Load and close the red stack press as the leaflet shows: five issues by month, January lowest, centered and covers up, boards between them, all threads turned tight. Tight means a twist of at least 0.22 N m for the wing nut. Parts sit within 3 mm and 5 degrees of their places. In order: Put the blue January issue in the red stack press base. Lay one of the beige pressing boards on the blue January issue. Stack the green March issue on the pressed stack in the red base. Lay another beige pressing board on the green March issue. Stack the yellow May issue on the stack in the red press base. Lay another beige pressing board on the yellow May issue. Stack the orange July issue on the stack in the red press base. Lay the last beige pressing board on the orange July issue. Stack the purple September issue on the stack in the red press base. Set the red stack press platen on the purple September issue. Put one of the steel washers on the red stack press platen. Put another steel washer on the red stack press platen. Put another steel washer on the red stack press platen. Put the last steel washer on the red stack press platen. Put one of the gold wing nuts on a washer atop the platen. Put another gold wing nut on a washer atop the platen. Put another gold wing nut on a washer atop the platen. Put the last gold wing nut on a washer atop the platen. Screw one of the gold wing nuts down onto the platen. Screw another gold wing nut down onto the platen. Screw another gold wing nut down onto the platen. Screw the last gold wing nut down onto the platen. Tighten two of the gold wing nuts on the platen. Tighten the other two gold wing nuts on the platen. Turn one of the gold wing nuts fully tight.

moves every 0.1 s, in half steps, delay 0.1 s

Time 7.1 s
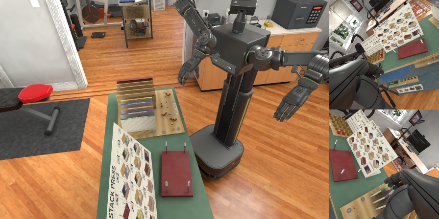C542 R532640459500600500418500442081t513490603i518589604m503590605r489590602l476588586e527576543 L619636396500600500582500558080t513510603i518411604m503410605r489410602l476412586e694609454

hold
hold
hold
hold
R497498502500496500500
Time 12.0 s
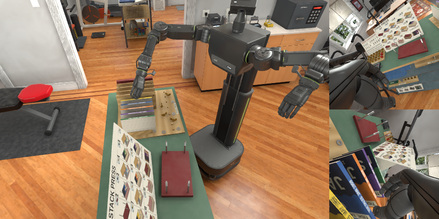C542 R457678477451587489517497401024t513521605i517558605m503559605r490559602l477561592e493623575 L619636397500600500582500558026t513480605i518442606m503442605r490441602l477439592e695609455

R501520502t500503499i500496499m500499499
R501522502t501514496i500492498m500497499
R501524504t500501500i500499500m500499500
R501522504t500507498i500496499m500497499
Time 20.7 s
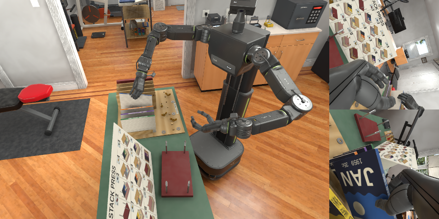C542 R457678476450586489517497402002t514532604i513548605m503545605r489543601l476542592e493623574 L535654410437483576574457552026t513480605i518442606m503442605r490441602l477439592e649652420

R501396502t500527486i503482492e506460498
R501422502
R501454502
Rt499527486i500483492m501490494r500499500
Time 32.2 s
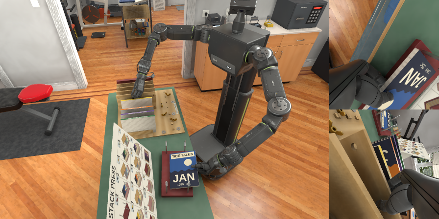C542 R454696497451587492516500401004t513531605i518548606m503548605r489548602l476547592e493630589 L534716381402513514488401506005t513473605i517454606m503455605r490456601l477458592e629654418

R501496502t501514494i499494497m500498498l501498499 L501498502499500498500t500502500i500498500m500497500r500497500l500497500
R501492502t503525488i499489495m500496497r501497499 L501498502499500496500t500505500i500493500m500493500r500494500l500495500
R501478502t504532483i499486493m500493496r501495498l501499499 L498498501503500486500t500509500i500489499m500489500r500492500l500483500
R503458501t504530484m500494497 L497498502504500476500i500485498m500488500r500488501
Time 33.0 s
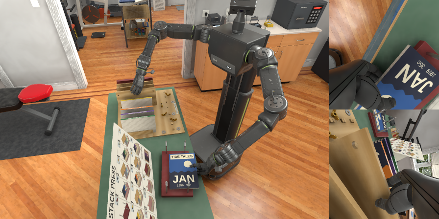C542 R454686497451587492516500401000t515533604i522545605m503546604r489545603l477544591e494627591 L533717382406530514470405503031t513482604i517438605m503440605r490440602l477438592e622649417

R501374502 L498506501504498459500
R501376502e508454505 L507504503503498465500r500501500
R504396502e506460498 L524504508502498475500l501501500
R504422502m501495498r501494497e505470497 L540502510
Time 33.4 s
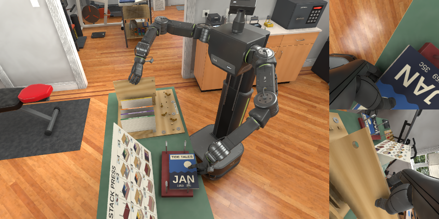C542 R453666497451587492516500401000t515532605i522545605m503546604r489545603l477544591e495619593 L532719381415551514448415501030t513482604i517439605m503439605r489439602l477436592e612645418

R504454502 L544500509500500493500l500501500
Ri494484492 L536498508
L522498505
hold
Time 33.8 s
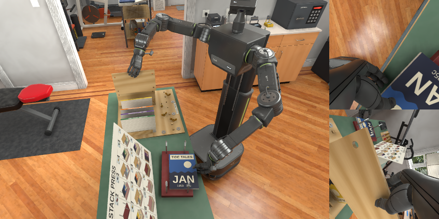C542 R454656497451587492516500401000t515533605i521545605m503545604r489544602l477544591e496615593 L539720382419557514443418500030t513482605i517439605m503439605r489439602l477437592e616643417

R501498502
Rt500528485i499483492r501498499
L502498503
hold
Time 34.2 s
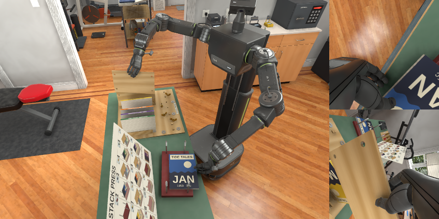C542 R454656497451587492516500401000t515534604i518547605m503545604r490542601l477544591e495615593 L540720382419557514442418500030t513482605i517439605m503439605r489439602l477437592e617643417

hold
hold
Ri496482491 L503498501
hold
hold
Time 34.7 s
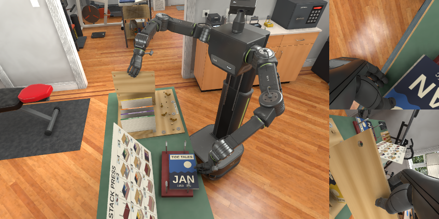C542 R454656497451587492516500401000t515533604i520547605m503545604r490543602l477544591e496615593 L540720382419557514442418500030t513482605i517439605m503439605r489439602l477437592e617643417

hold
L502490503
L502482506
Rt499528485 L501474509503502501500
L498472511
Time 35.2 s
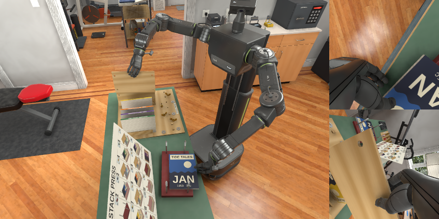C542 R454656497451587492516500401000t515533604i520547605m503545604r490543602l477544591e495615593 L540719383419557514442418500030t513482605i517439605m503439605r489439602l477437592e618642416

L490478511
L481486508
L469494501
L460498497
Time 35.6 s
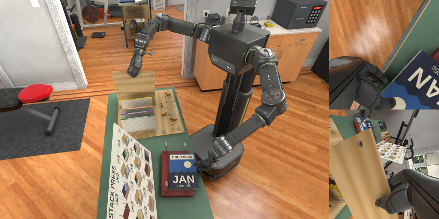C542 R454656497451587492516500401000t514533604i520547605m503545604r490544602l477544591e495615593 L538715384419557516443418500030t513482605i517439605m503439605r489439602l477437592e618640416

L458500498
L461500499
L474498500
L487498502
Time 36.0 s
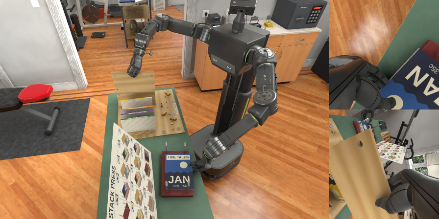C542 R454656497451587492516500401000t514533604i520547605m503545604r490544602l477544591e495615593 L531716383419557516442418500030t513482605i517439605m503439605r489439602l477437592e610642418

L494498502i501500500
hold
Rt498527486i496481491
hold
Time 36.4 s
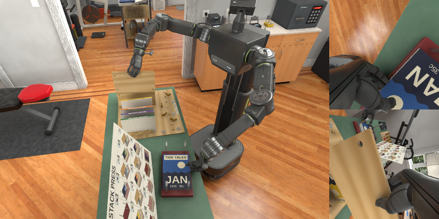C542 R454656497451587492516500401000t514533604i520547605m503545604r490544602l477544591e495615593 L529716383419557516442418500030t513482605i518439606m503439605r489439602l477437592e607643419

L502498503
hold
hold
R513492491498506494500 L510494501499500510500i499500499
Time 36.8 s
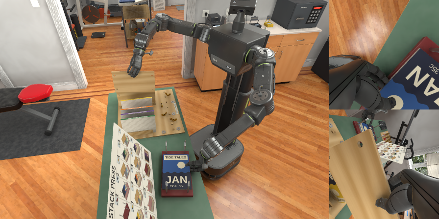C542 R454656497451587492516500401000t514533604i519547606m503545604r490544602l477544591e495615593 L529716383419557516443418500030t513482605i518439606m503439605r489439602l477437592e607643419

R525484476497512485500 L519490500498498523500i499500500
R546472453496522472500 L532482498498496542500
R563462432494530461500 L546474497498496556500
R576456419494536451500e502468422 L551462498495498570500
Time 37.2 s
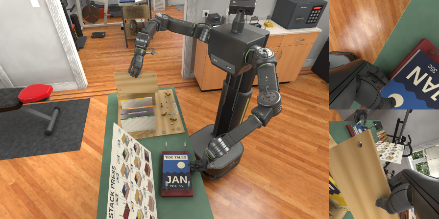C542 R458653492460592494507497400000t514533604i519547606m503545604r490544602l477544591e495614590 L532714383411544514456410499030t513482605i517439605m503439605r489439602l477437592e615643417

R581456416493540445500e505466416 L549448499490502576500
R576462419492542443500e508472421 L539424501481508577500
R569470426491542442500e508482428 L529402505471516576500
R561478436491542442500 L517386515460522571500
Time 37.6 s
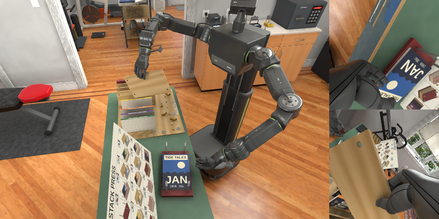C542 R472647477490599496482494402000t514533604i519547606m503545604r490544602l477544591e496608577 L538703383401503515497400506030t513482604i517439605m503439605r489439602l477437592e637647417

R555484442491542442500 L506380527454528566500i500501500r500501500l500502500
R553488446492542443500 L496380545446532557500t500495499i500503499m500501500
R552490447492542443500 L488384563439536549500t500498500i500502500m500502500r500502500
R553490446491542442500 L483386576433538544500t500496500i500502500m500501500l500501500
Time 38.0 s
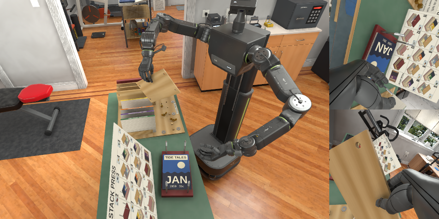C542 R483644466523597489457500410000t514533604i519547606m503545604r490544602l477544591e497607567 L539682388410475535536411529027t513480604i517441605m503440605r489440602l477438592e648651419

R553490446491542442500 L479388581431538540500t501491498i500505499m500502499r500502500l500502500
R554492448491544442500e508502464 L480392582431538538500t500499500i500501500m500501500e496496498
R554492448492542443500e510500467 L479398578436536534500t500494499i500504500m500503500
R554494448492540448500 L485416565448528527500t499505501i500498501m500501501r500501500
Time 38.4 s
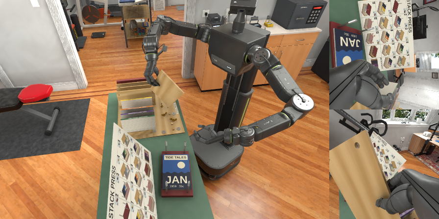C542 R493643455550583475438515423000t514533604i519547606m503545604r490544602l477544591e498608560 L536664402426476563562438549019t513475604i517444605m503442605r489442602l477440592e651651420

R554498448491534453500 L488440548463520520500
R555504450494526466500 L494464528479512511500
R552510452496516479500
R544512462498508489500 L500494507
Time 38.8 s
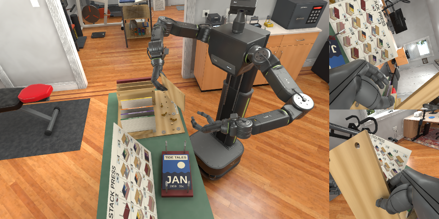C542 R503642445563567461430529435000t514533604i519547606m503545604r490543602l477544591e499608554 L535655410437483576574456552023t512478604i517443606m503443605r489442602l477440592e649650419

R530510473
R518506488
hold
hold
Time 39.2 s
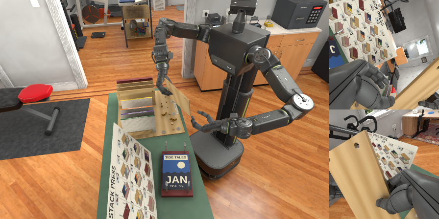C542 R508644440564565459429531437000t514533604i519547606m503545604r490543602l477544591e501608549 L535654410437483576574457552023t512479604i517443606m503443605r489442602l477440592e649650419

hold
hold
L500496507
L495494515498498501500
R501498504499500498500t498527486i498480490 L490492525498496501500
